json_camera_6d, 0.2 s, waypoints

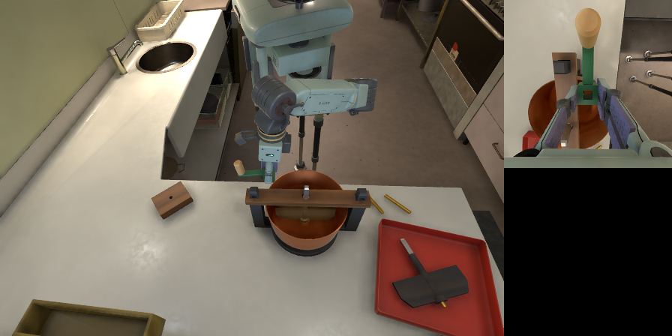R 47 12 713, 1 62 79, 10 -78 61, 30. Base. Camera 1672, -12 -63 -77
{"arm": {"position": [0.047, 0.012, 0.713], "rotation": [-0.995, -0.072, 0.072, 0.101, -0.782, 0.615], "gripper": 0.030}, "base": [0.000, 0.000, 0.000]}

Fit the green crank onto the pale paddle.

{"arm": {"position": [0.086, 0.013, 0.675], "rotation": [-0.995, -0.093, 0.033, 0.094, -0.778, 0.621], "gripper": 0.019}, "base": [0.000, 0.000, 0.000]}
